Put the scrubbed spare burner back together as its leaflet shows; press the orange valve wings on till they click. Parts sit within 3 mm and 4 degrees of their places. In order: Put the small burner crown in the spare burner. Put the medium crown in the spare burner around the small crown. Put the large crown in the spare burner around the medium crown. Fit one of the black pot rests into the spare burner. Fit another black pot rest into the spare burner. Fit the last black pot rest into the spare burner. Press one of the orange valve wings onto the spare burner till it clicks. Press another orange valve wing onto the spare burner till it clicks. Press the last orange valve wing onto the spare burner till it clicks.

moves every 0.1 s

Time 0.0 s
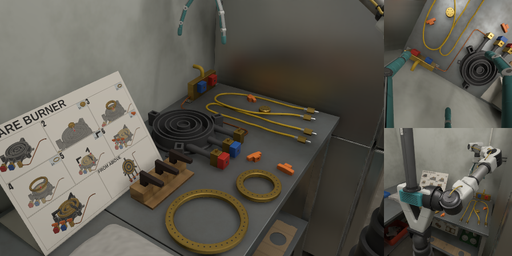C532 R515590549500600500447500415175t500404700i583548700m417548700e605532532

R501499498
B498503500
B494512498
B489525497
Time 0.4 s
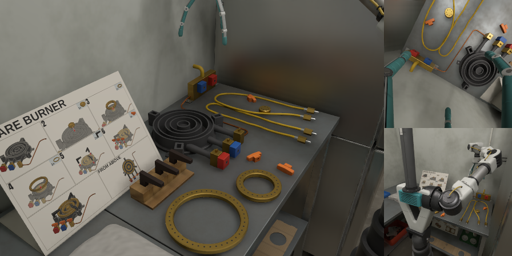C532 R517591547500600499446499416175t500404700i583548700m417548700e606532530

B483537495
B479546494
B476552494
B474555493
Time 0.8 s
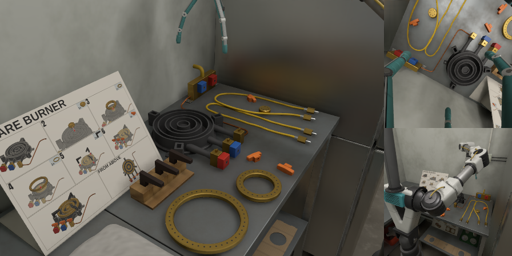C532 R515590528500600500445500416175t500404700i583548700m417548700e604531509

B473555493
B474553493
B477548494
R502500503 B480540495
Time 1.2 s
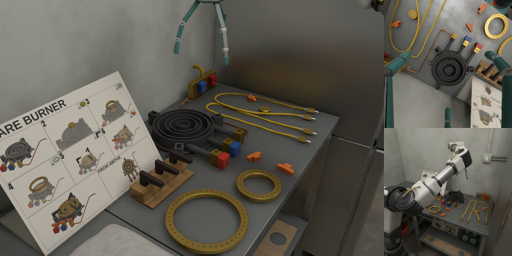C532 R514590504500600500443500418175t500404700i583548700m417548700e603532484

B485531496
B490521497
hold
hold
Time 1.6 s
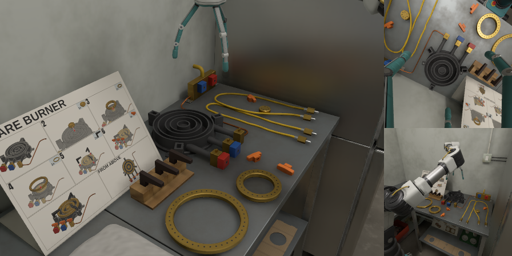C532 R513590494500600500443500418175t500404700i583548700m417548700e603532474

hold
hold
hold
hold
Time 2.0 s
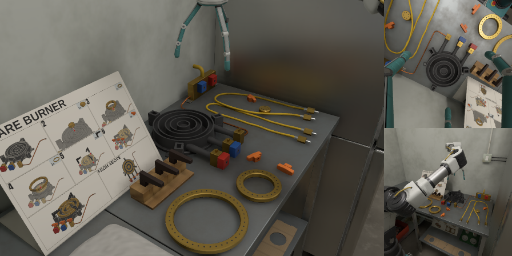C532 R515590497500600500443499418175t500404700i583548700m417548700e604532475

hold
hold
hold
hold
hold
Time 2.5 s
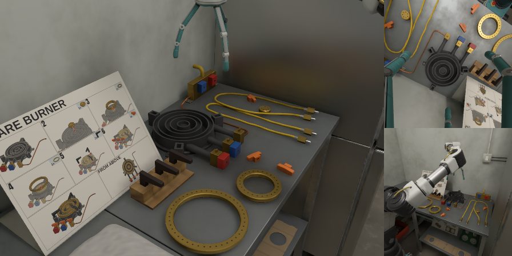C532 R514590495500600500443500418175t500404700i583548700m417548700e603532474

R509501506
R518504514t500503500i498499500m502499500
R527511522t500505500i496498500m504498500
R532518526500499500500t500507500i494497500m506497500e528511519
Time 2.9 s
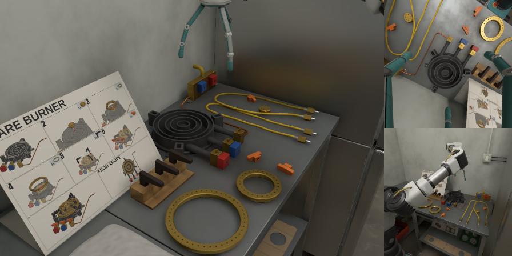C532 R518592499500600500443500418174t500407700i581547700m419547700e608533477

R533524527t500510500i491495500m509495500e530513519
R533526526t500512500i490494500m510494500e529514518
R532527525t500511500i491494500m509494500e529516517
R532528526t500511500i491495500m509495500e528517516
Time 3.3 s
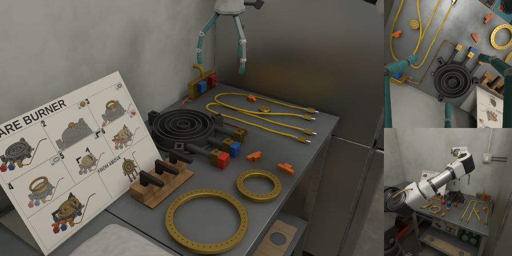C532 R528599508500600500443500418149t500420700i570541700m430541700e618537484

R532529526500499500500t500511500i491495500m509495500e527519516
R532529525t500504501i495497501m505497501e527518514
R532530525t500520501i474485501m526485501e524518513
R531530525t500503499i498499499m502499499
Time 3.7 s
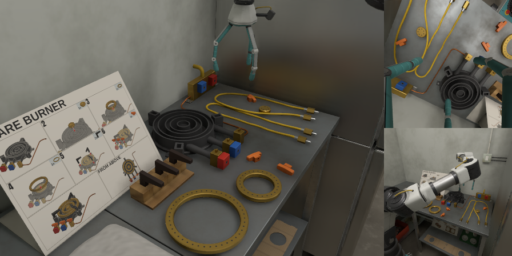C532 R540611518500600500444500417117t500434701i556532701m444532701e628543488

R530531525501499500500t500505499i498499499m502499499
R530531525t500503499i502501499m498501499
R530532524t500512500i491495500m509495500
R530532524500499500500t500511500i491495500m509495500e519517507
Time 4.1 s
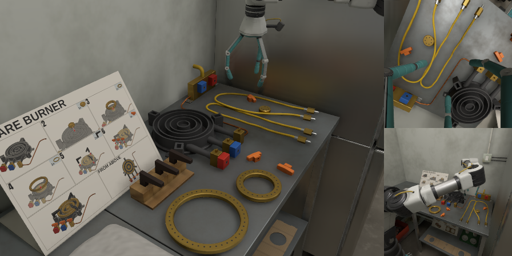C532 R550622527500600500445500417101t500444700i550529700m450529700e636549492

R529533523t500512500i490494500m510494500
R529533523t500512500i490494500m510494500
R529535522t500512500i490494500m510494500
R528537523t500511500i490494500m510494500
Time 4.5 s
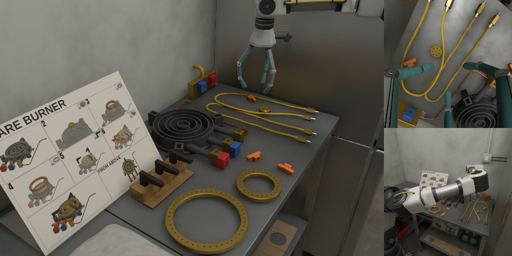C532 R560634535500600500445500416071t500460700i537521700m463521700e643555494

R527542522501499500500t500505500i495497500m505497500
R526548521t500503500i495497500m505497500e508520504
R520547516t500510498i488493497m512493497
R513540510t500517496i480489495m520489495
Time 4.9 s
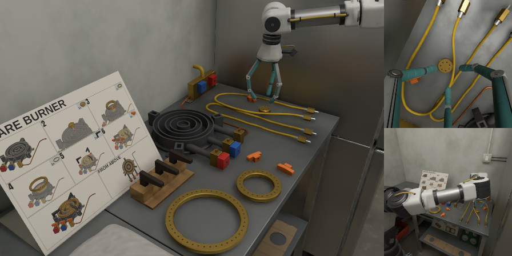C532 R569649543500600500446500416051t500468699i528516699m472516699e647561495

R506525504t500498500i501501500m499501500
hold
R501502498500500500500
hold
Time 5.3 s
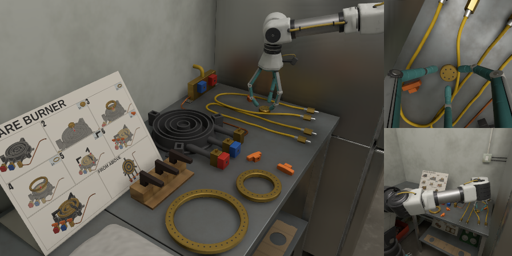C532 R570656544500600500446500416053t500467699i528516699m472516699e647564495

hold
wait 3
R500497497
hold
R500497497
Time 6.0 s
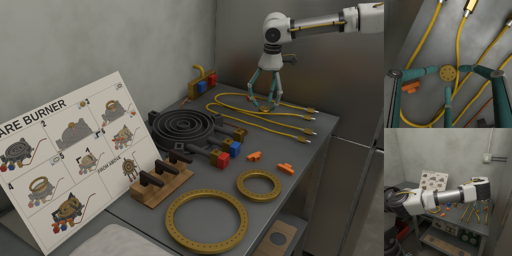C532 R570656544500600500446500416054t500467699i529517699m471517699e647564495

hold
R501498498
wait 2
R500503499
R500508500
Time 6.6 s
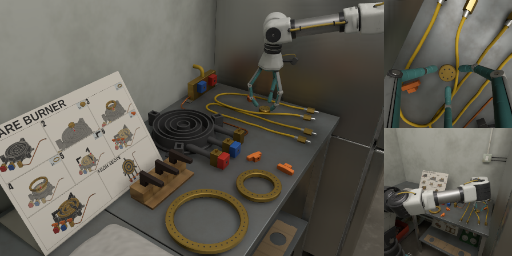C532 R570656544500600500446500416054t500467699i529517699m471517699e647564495

R500511499
R500511499t500502500i498499500m502499500
R500508498t500504500i496498500m504498500
Rt500504500
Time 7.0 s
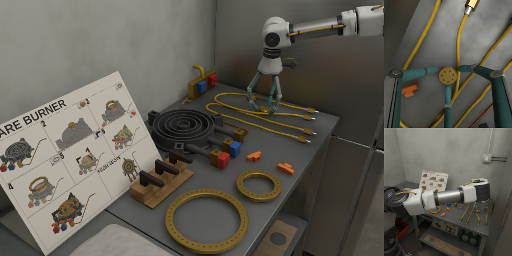C532 R570660544500600500446500416052t500468699i528516699m472516699e647565495

R500501499t500504500i496497500m504498500
Rt500504500i496497500m504497500
Rt500504500i496497500m504497500
Rt500499500i495497500m499500500
